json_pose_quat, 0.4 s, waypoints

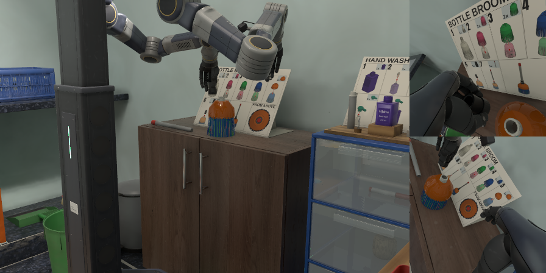R 431 -276 246, 0 0 -100, 77 63 0, 96, tips 15 -22 118, 21 115 118, 4 116 120, -12 116 116, -28 110 98. L 486 23 184, 0 0 -100, -72 -69 0, 27, tips 15 -28 124, 21 -69 126, 3 -69 126, -13 -62 122, -28 -64 109. Base. Camera -756 -1115 344, 71 68 -21, 69 -72 0
{"right": {"position": [0.431, -0.276, 0.246], "rotation": [0.001, -0.428, -0.904, 0.001], "gripper": 0.096, "thumb": [0.015, -0.022, 0.118], "index": [0.021, 0.115, 0.118], "middle": [0.004, 0.116, 0.120], "ring": [-0.012, 0.116, 0.116], "little": [-0.028, 0.110, 0.098]}, "left": {"position": [0.486, 0.023, 0.184], "rotation": [0.001, -0.921, 0.391, -0.001], "gripper": 0.027, "thumb": [0.015, -0.028, 0.124], "index": [0.021, -0.069, 0.126], "middle": [0.003, -0.069, 0.126], "ring": [-0.013, -0.062, 0.122], "little": [-0.028, -0.064, 0.109]}, "base": [0.000, 0.000, 0.000]}

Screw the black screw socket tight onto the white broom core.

{"right": {"position": [0.431, -0.277, 0.245], "little": [-0.028, 0.113, 0.096]}, "left": {"position": [0.480, -0.017, 0.203], "rotation": [0.000, -0.989, 0.147, 0.000], "gripper": 0.012, "thumb": [0.019, -0.065, 0.107], "index": [0.020, -0.044, 0.117], "middle": [0.005, -0.054, 0.120], "little": [-0.028, -0.065, 0.109]}}
